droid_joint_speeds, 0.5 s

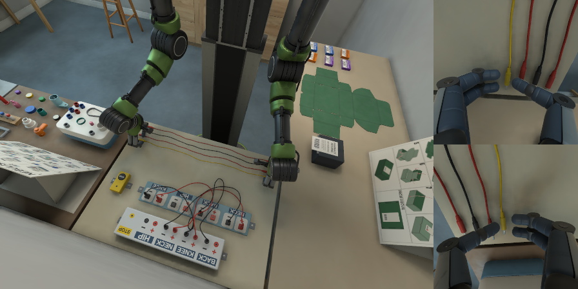R joints 17 -12 85 -11 -111 -17, 270 -301 20, 0 0 -100, 100 -1 0, 18, tips 0 -18 130, 12 17 131, -12 17 130. L joints 14 -12 85 -10 -111 -15, 274 288 19, 0 0 -100, -100 2 0, 18, tips 0 18 129, 12 -17 131, -12 -17 131. Torso joints 813. Base. Camera 664 124 810, -52 -10 -85, -28 96 6

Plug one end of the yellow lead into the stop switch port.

[0.01, 0.04, -0.15, 0.01, 0.10, 0.03, 0.86, 0.000, 0.000, 0.000, 0.000, 0.000, 0.000, 0.000, 0.000, 0.000, 0.00, 0.04, -0.16, 0.00, 0.11, 0.01, 0.86, 0.000, 0.000, 0.000, 0.000, 0.000, 0.000, 0.000, 0.000, 0.000, 0.000, 0.000, 0.000, 0.000]
